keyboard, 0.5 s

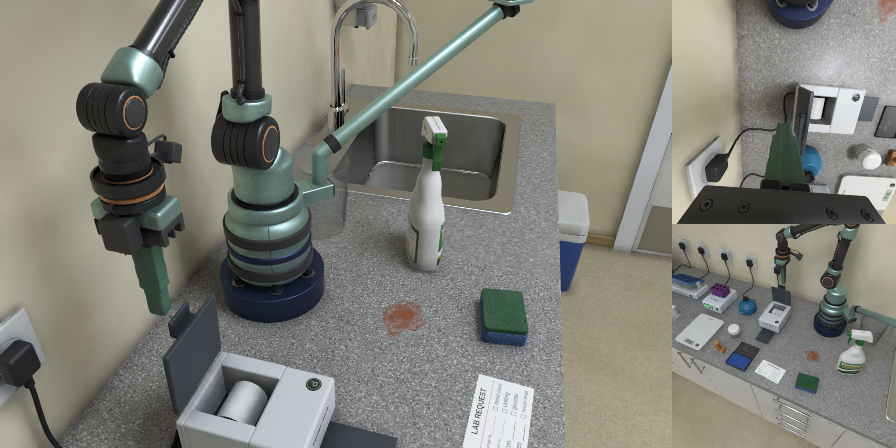R -207 432 489, 0 100 0, 95 0 -31, 0. Camera 633, -1 55 83, 100 1 0

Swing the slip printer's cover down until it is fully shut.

> d2 f5 s1
